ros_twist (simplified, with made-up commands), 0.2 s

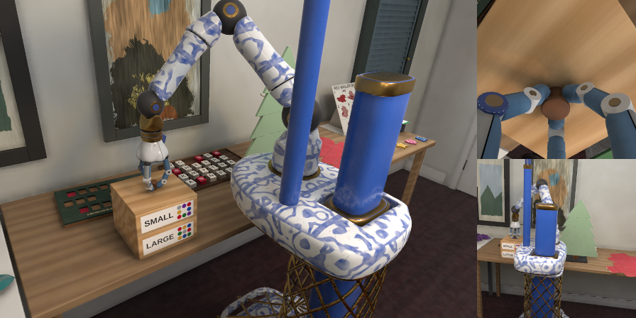R 307 349 179, 0 2 -100, -97 -24 -1, 15, tips 0 -16 146, 13 8 146, -14 8 146. Base. Camera -535 737 707, 68 -59 -43, -63 -77 6

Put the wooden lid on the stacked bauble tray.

twist: {linear: {x: 0.000, y: 0.002, z: -0.010}, angular: {x: 0.00, y: 0.00, z: 0.00}}
gripper: {position: 0.000}
thumb: {thumb_x: 0.000, thumb_y: -0.079, thumb_z: 0.048}
index: {index_x: 0.095, index_y: 0.054, index_z: 0.078}
middle: {middle_x: -0.096, middle_y: 0.068, middle_z: 0.087}
cmd_vel: {linear: {x: 0.000, y: 0.000}, angular: {z: 0.00}}
